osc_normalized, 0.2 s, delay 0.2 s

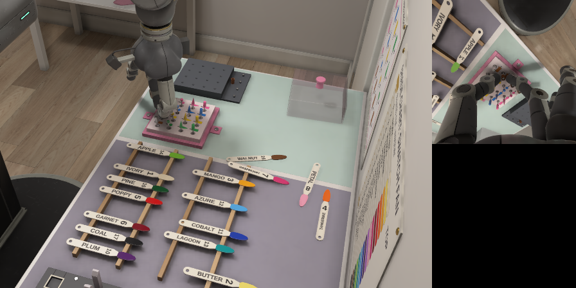R 475 59 58, -2 3 -100, -63 78 3, 10, tips 0 -19 176, 30 115 165, 0 14 178, -30 118 163. Base. Camera 799 -741 739, -18 71 -68, 96 26 3

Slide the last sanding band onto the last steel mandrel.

[-0.001, 0.000, 0.024, 0.000, 0.000, 0.000, 0.84, 0.000, 0.008, 0.001, 0.000, 0.026, -0.016, 0.000, 0.000, 0.000, 0.000, 0.008, -0.011, 0.000, 0.000, 0.000]
